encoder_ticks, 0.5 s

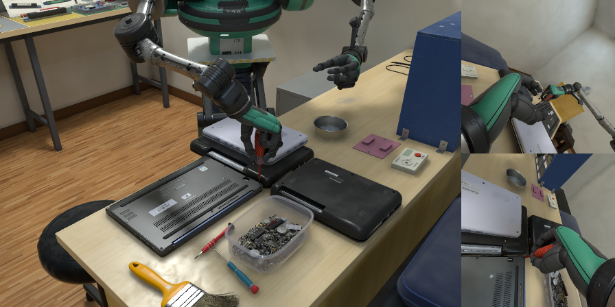R joints 79 13 -70 52 99 -76 -71, 581 3 99, 3 -3 -100, -21 98 -3, 9, tips 16 33 124, 24 57 125, 6 58 124, -10 43 56, -22 41 51. L joints -66 58 31 138 41 22 95, 363 211 207, 37 -93 -2, -93 -36 -3, 42, tips 15 -18 124, 23 -75 126, 6 -75 125, -10 -40 66, -21 -39 60. Torso joints 228. Base. Camera 1373 -137 584, -85 8 -51, 11 99 -2
2948,2198,1251,2641,3169,1187,1240,9,16,33,124,24,57,125,6,58,124,-10,43,56,-22,41,51,1296,2714,2404,3613,2513,2300,3128,42,15,-18,124,23,-75,126,6,-75,125,-10,-40,66,-21,-39,60,228,0,0,2048

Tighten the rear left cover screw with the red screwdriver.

2946,2191,1250,2630,3167,1189,1235,1,17,48,120,23,51,123,6,51,122,-10,44,56,-22,41,52,1297,2714,2403,3612,2514,2299,3128,42,15,-18,125,23,-75,126,6,-75,125,-10,-41,66,-21,-39,60,228,0,0,2048
